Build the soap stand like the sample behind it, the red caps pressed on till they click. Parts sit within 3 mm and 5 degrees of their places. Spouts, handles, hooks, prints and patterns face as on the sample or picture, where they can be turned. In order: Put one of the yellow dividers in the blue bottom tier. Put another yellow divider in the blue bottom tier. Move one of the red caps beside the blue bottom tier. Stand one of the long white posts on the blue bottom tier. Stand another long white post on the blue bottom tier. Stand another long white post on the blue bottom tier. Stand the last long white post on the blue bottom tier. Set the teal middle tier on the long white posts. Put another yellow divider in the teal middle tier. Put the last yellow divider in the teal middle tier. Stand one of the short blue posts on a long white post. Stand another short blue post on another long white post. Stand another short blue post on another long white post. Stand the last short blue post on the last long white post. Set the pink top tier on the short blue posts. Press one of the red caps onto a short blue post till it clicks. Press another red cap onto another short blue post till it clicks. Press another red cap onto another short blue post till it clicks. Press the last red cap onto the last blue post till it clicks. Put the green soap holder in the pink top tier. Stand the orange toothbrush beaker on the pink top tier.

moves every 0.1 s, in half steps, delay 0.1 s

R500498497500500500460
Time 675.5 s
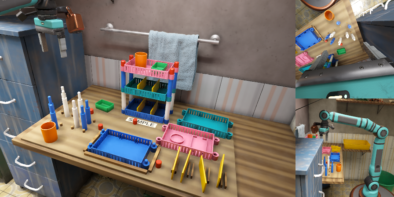C528 R408557440500600500416500554110

R507502493500500500460
R520508486500498500460
R540518475500498500460
R560526464500496500466
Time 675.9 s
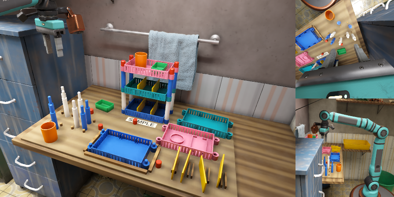C528 R409558439500600500416500554048

R581538451500496500500
R600546442500494500500
R611554433500494500500
R618558432501492499500
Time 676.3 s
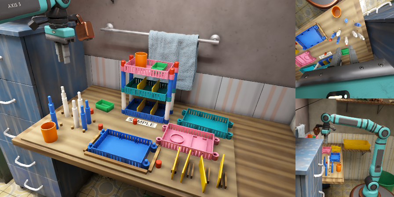C528 R421564432500600500415500552024

R619560430
R621560429501492499500
R621560429
R622560430499492499500
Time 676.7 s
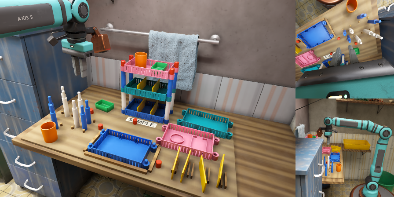C528 R440573422499600500413499549024

R622558430499492499500
R622558430500492497500
R621558429500492497500
R624558429500494497500
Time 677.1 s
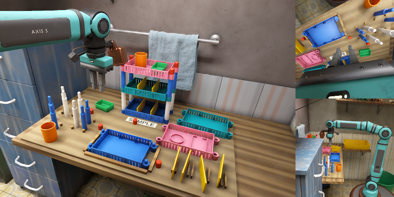C528 R458582412499600500411499545024

R624556429499494499500
R624556432499492499500
R624556432
R622556430500492497500
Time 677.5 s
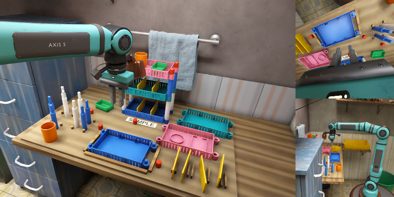C528 R477591401499600500409499542024

R622556430499492499500
R622556430499492499500
R624554432499492499500
R625556430
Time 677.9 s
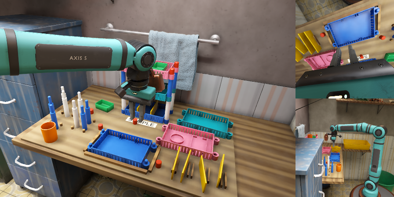C528 R496600391500600500408499539024

R624556432501494499500
R624556432501492499500
R617554436
R607552440499492499500
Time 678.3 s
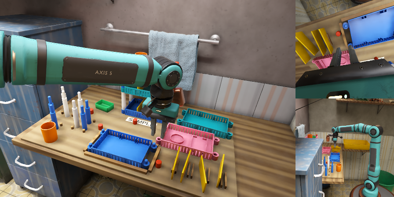C528 R515609381499600501406499535024

R590548449
R573542460
R548534472
R527526485
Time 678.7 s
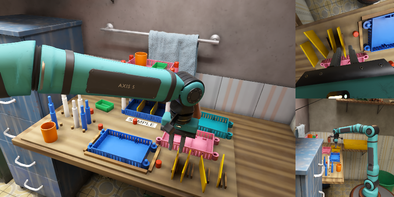C528 R529617373499600500405499533024

R510516493
hold
hold
hold
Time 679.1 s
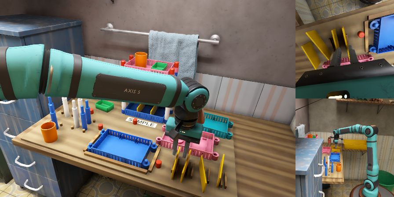C528 R532620372500600500405500532024

hold
hold
hold
R496496499
R496494499
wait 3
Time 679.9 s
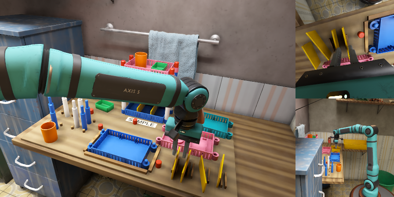C528 R532619372500600500405500533024

R496498501
R491506503
R486514506
R487522504
R490528504
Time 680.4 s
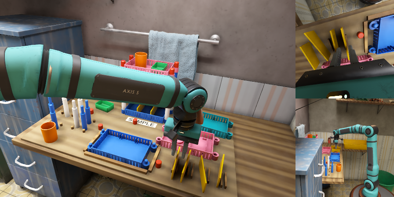C528 R531621372500600500405500533024

R494532500
R497534500
R497532500
R497526500
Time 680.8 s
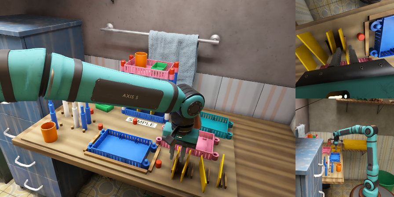C528 R530626372500600500405500533024

R497516500
hold
hold
R497500500500500500476
